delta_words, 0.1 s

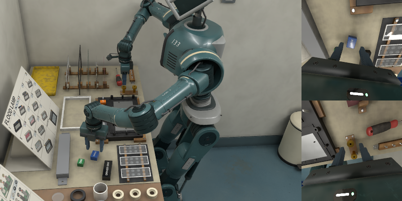R -79 1038 1593, -1 100 0, -12 0 99, 44. L -175 1062 1082, 0 100 0, 99 0 -16, 50. Base. Camera 1124, 4 59 81, 100 -7 0

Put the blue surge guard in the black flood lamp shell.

R right 0 L down 5 B500500500
